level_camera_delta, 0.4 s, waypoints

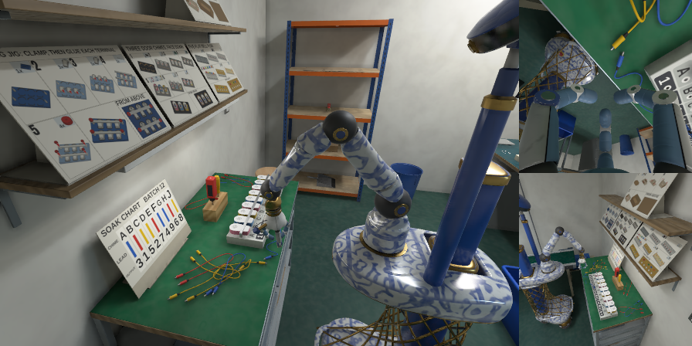R 71 725 877, 13 99 10, -15 -8 99, 26, tips 0 -21 133, 18 11 133, -18 10 132. Base. Camera 837, 0 43 90, 100 0 0

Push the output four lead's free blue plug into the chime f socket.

R499506517479541522501t500500500i500500499m500500500 B500500500
